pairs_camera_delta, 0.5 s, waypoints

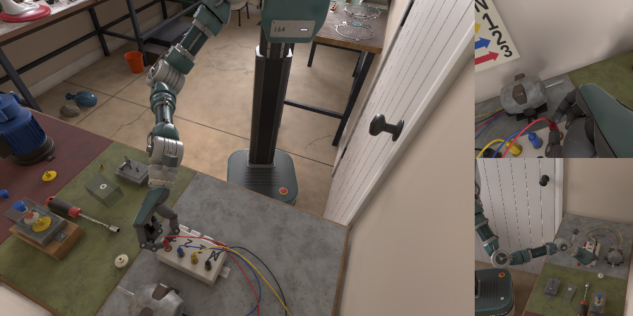R -163 203 615, 47 88 7, -80 45 -38, 1, tips 14 34 106, 18 56 109, 7 45 63, -11 43 56, -22 42 51. Base. Camera 655, 2 -67 -74

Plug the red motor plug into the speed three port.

position x=+0 y=+6 z=+8 rotation rx=+0.1 ry=+0.0 rz=+0.0 grip=-1 thumb thumb_x=+2 thumb_y=+16 thumb_z=-10 index index_x=+4 index_y=-19 index_z=-15 middle middle_x=+0 middle_y=+0 middle_z=+0 ring ring_x=+0 ring_y=+0 ring_z=+0 little little_x=+0 little_y=+0 little_z=+0
